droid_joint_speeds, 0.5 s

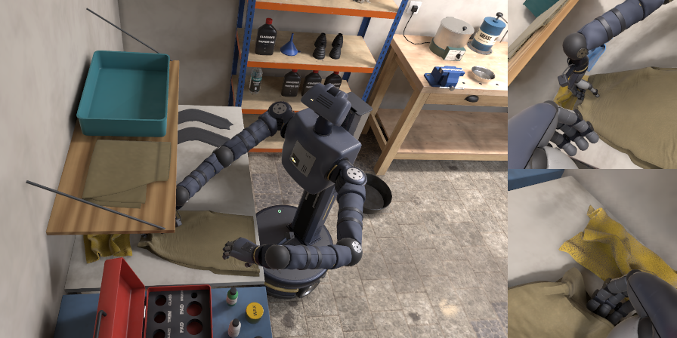R joints 71 -1 -42 40 13 -78 50, 766 -99 818, -1 1 -100, 93 -38 -1, 53, tips 15 13 124, 21 81 125, 4 81 125, -13 81 122, -27 79 110. L joints 90 46 -65 66 116 -85 -51, 612 250 1003, 4 -14 -99, -26 95 -14, 50, tips 15 -15 124, 21 -79 125, 4 -79 125, -12 -80 122, -28 -81 109. Torso joints 554. Base. Camera 1112 750 2204, -47 -49 -73, -80 58 13

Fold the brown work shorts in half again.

[-0.05, 0.03, -0.01, 0.12, -0.01, -0.06, 0.03, 0.92, 0.005, 0.060, -0.014, 0.000, -0.033, -0.006, 0.000, -0.019, -0.004, 0.000, -0.017, 0.000, 0.000, -0.013, 0.000, 0.00, 0.00, 0.00, 0.00, 0.00, 0.00, 0.00, 0.48, 0.000, 0.000, 0.000, 0.000, 0.000, 0.000, 0.000, 0.000, 0.000, 0.000, 0.000, 0.000, 0.000, 0.000, 0.000, 0.000, 0.000, 0.000, 0.000]
